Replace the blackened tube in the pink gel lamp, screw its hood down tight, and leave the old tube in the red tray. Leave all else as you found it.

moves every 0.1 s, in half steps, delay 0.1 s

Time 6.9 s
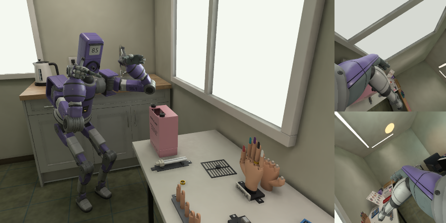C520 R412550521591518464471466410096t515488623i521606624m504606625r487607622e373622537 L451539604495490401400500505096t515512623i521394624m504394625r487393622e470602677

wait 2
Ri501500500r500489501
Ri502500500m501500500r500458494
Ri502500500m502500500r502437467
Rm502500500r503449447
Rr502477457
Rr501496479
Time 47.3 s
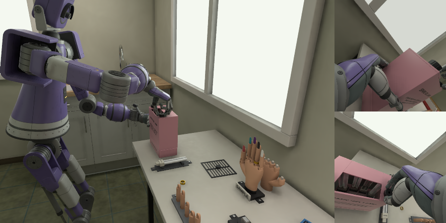C520 R498595505500600500599500511021t515525624i524561626m506562625r490540566e460545429 L492626545532508406405500468096t515515622i521393624m504401625r487401622e387600561

R500500497502392501500t500515496i499493498
R501500498502396501500t500513497m499494498r500500497e487468456 Lm500509500r500503500
R501500498502406501500r500500497
R501500498500414500500i498491497
R504500498500414500500r500500497
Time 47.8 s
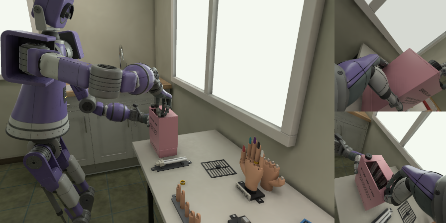C520 R497595505500600499554501584019t516528624i524562626m506562625r490540561e457537416 L492626545532508406405500468096t515515622i521393624m504401625r487401622e388600561

R503500500502414501500
R503500500502410501500
R503500500502404501500t498513497r500501498
R503500500500398500500e524510580
R501500498500394500500
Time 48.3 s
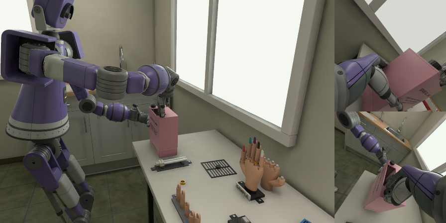C520 R497595505500600500477500597019t516528624i524562626m506562625r490541558e459540424 L492626545532508406405500468096t515515622i521393624m504401625r487401622e387600561

R500500500500422500500r500501498
R500500500499464502500
R500500500500490500500
hold
Rt500511497i499493498m500495498r500501500
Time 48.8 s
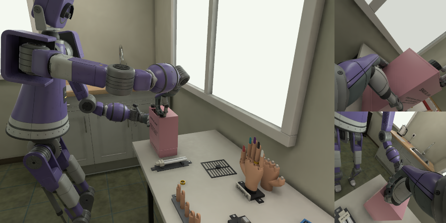C520 R497595505500600501437500577019t515528624i524562625m506562625r490542556e463541438 L492626545532508406405500468096t515515622i521393624m504401625r487401622e387600561

R503500500499502502500t500505499i500497499m500498499
R503500500499508502500t500499500i500501500m500501500r500499500 Lt500472505i499515504r501504501
R503500500500538500500r500499500
R500502500498578499500t500498500i499501500m500501500e483496420
R500500497500600500500t500498500i499502500m500502500
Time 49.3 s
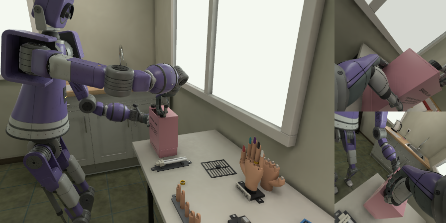C520 R498595505500600500452500588022t515527624i524564626m506563625r490542556e463541435 L492626545532508406405500468096t515515622i521393624m504401625r488401622e387600561

R500500500501602498500t500496500i500503500m500504500 Lr500503500
R500500500501594498500t500497500i500505499m500505500r500499505e481472440
R499500502502586501500t500499500i500505499r500498507
R497500500502584501500i500503500r500499508e490490473
R497502500502586501500i500500501e492522487
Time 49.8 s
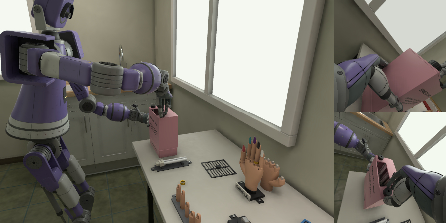C520 R498595505500600499533501594031t515524624i524570625m506569625r490540561e458535417 L492626545532508406405500468096t514515622i520393624m504401625r488401622e388599561

R500500500500592500500i500499500m501500500r500500503
R502498501501598498500r500500502
R503496502501602498500
R502500501500610500500
R502500501498612499500
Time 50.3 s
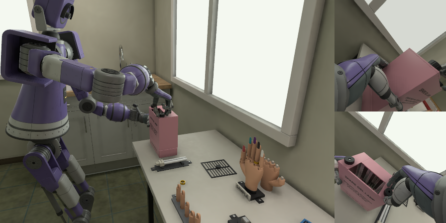C520 R497595505499600501593500538030t515524624i524569625m507569625r490540566e458541419 L492626545532508406405500468096t514515622i520393624m504401625r488401622e387600561

R500500500498598499500e520520583
R500500500498554499500
R501500498497520500500
hold
hold
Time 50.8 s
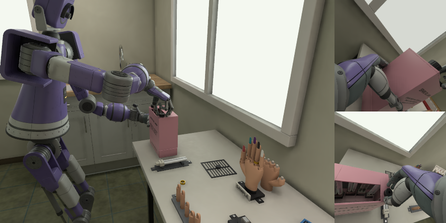C520 R498595505500600500599500484030t515524624i524569625m507569625r490540566e461546433 L492626545532508406405500468096t514515622i520393624m504401625r488401622e387600561

R499500502500498500500t500504500i500496500m500496500
R500500500500496500500t500505500m500495500
R498500499500496500500t500505500i500496500m500495500
R500500500500494500500t500499500i500496500m500495500
R500500500500492500500t500499500i500496500m500495500
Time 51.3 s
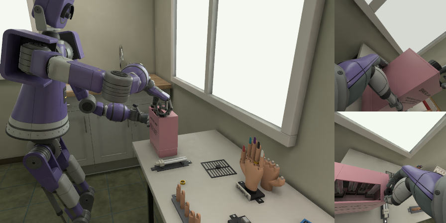C520 R497595505500600500599500486023t515527625i524565625m507564625r490540566e461545433 L492626545532508406405500468096t514515622i520393624m504401625r488401622e387600561

R501502498500484500500i500496500m499500500
R500502500500452500500i500496500m500501500
R500502500500416500500t500502500i500499500m500499500e484480432
R500500497500394500500t500508498i499498499m500496499
R498498499502390501500t500513497i499496498m500493498r500500497
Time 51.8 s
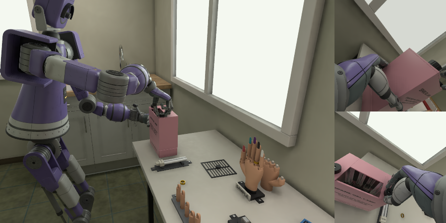C520 R497595505500600500596500529022t516526625i524562626m506563626r490540566e459544425 L492626545532508406405500468096t514515622i520393624m504401625r488401622e387600561

R500500500502398501500t500516496i499492497m499493497e487468456
R500498500502406501500t500514496r500500497
R500498500502410501500m500493497r500500497 Lt501472505i500514504r500504501
R503498500503414500500
R503498500503414500500r500500497
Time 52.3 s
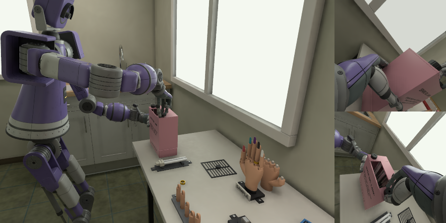C520 R497595505499600499540501592018t516529624i524562625m506561625r490540562e457537416 L492626545532508406405500468096t514515622i521393624m504401625r488401622e387600561

R501498498500412500500
R500498500500404500500i498491497r500501497
R500498500500398500500e526510582
R500498500500394500500
R500498500499422502500t498512496r500501498
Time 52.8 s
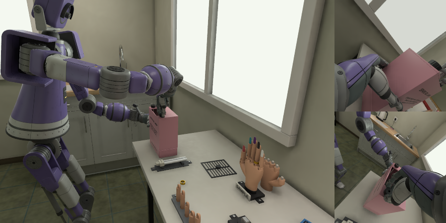C520 R497595505501600500459500591018t516529624i524562625m507561625r490541558e461541428 L492626545532508406405500468096t514515622i521394624m504401625r488401622e387600561

R500498500500464503500
R500498500500490500500t498512497i498492498r500501499
Rt498509498i499494498m499495498r500501499
hold
Rt499508498i499494498
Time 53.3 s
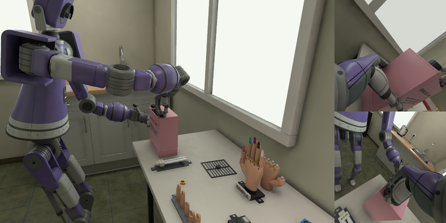C520 R497595505500600501436500577019t515528624i524562625m506561625r490543556e463541438 L492626545532508406405500468096t515515622i521394624m504401625r488401622e387600561

R501498498499504502500t500504499i499498499m500498499
R501498498499508502500t501500500i500501500m501500500r500500501
R501498498500538500500t500499500i500501500m501501500
R500498500498578499500t500498500i500501500m500501500e484494418
R500500497500600500500t500498500i500502500m500502500
R498500499501602498500t500496500i500503500m500503499
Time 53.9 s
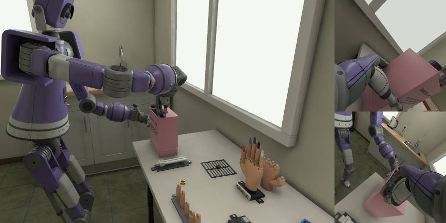C520 R498595505500600499460501591023t515527624i524564625m507564626r490543556e462541431 L492626545532508406405500468096t515515622i521394624m504401625r488401622e387600561

R500500500501598498500t500498500i500504500m500503499
R499500502503590500500e485468458
R497500500502582501500m500503500r500498504e488488475
R497500500502584501500r500497506e491520489
R497502500502590501500r500498507
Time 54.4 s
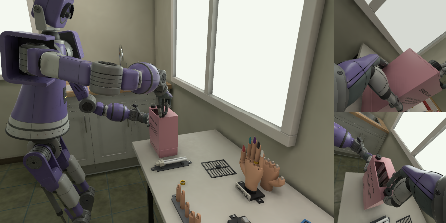C520 R498595505500600499540501591030t515524624i524569625m506568625r490543557e457535416 L492626545532508406405500468096t514515622i521393624m504401625r487401622e388599561

R502498501501598498500r500499505
R503496502501604498500r500500503
R502500501500610500500r500500502
R502500501498610499500e523522582
R500500500498594499500r500500501
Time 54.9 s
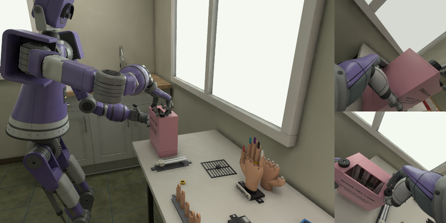C520 R497595505499600501596500527030t515524624i524569625m506569625r490540565e459543423 L492626545532508406405500468096t514515622i521393624m504401625r488401622e387600561

R500500500498554499500
hold
hold
hold
R500500500499498502500t500504500i500496500m500496500
